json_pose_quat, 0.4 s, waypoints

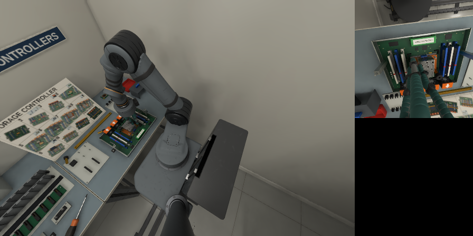R 402 -81 66, 0 0 -100, -59 81 0, 20. Base. Camera -27 110 754, 25 -44 -86, -87 -49 0
{"arm": {"position": [0.402, -0.081, 0.066], "rotation": [0.001, -0.309, 0.951, 0.001], "gripper": 0.020}, "base": [0.000, 0.000, 0.000]}

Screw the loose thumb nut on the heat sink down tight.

{"arm": {"position": [0.402, -0.081, 0.067], "rotation": [0.001, -0.612, 0.791, 0.001], "gripper": 0.035}}
